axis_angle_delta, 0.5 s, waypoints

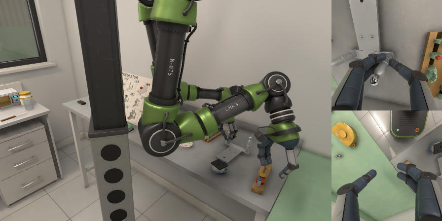R 350 -290 223, 0 0 -100, -8 100 0, 45, tips 0 -31 145, 12 30 147, -12 30 147. L 461 152 46, 10 -24 -97, -39 89 -26, 7, tips 0 12 144, 12 -10 146, -12 -15 147. Base. Camera -89 -716 639, 22 88 -41, 97 -24 0

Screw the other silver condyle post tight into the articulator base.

right position: 0.0 0.0 0.0; rotation: 0.91 0.41 -0.02 0.1; gripper: 4.4; thumb: 0.0 0.0 0.0; index: 0.0 0.0 0.0; middle: 0.0 0.0 0.0
left position: 0.2 -0.1 -0.4; rotation: 0.00 0.00 -1.00 19.3; gripper: 0.0; thumb: 0.0 -2.9 -1.7; index: 0.0 2.0 -1.0; middle: 0.0 2.7 -1.3
base: 0.0 0.0 0.0
